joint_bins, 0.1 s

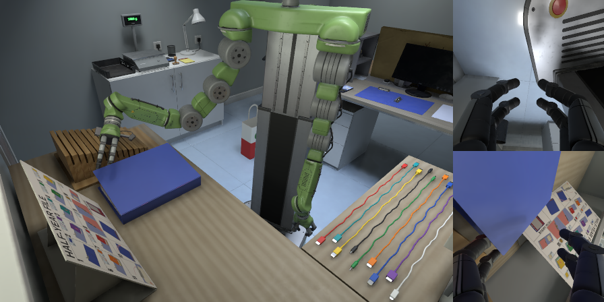R joints 41 28 6 83 87 -110 -48, 634 -415 981, 72 41 -56, 22 63 74, 102, tips 19 -59 146, 18 59 147, -18 59 146, -18 -60 147. L joints 2 -14 -10 54 156 58 -115, 42 225 439, -33 11 -94, -26 -97 -2, 29, tips 18 23 146, 18 -22 147, -18 -22 147, -18 22 147. Torso joints 701. Base. Camera 1113 376 1576, -72 -42 -55, -51 86 1

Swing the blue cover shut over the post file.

127 128 127 127 125 129 124 206 128 128 128 128 128 128 128 128 128 128 128 128 128 128 128 128 128 128 128 59 128 128 128 128 128 128 128 128 128 128 128 128 128 128 128 128
